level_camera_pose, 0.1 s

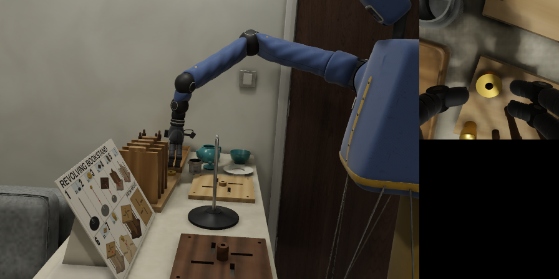R -142 517 1614, -10 99 -4, 19 -2 -98, 51, tips 0 -37 161, 15 36 163, -15 36 162. Base. Camera 581, 1 24 97, 100 -4 0
R465629654490599496519498402051t500500500i500500500m500500500 B500500500

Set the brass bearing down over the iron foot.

R465634653489599496519498402047t500503499i500499499m500499499
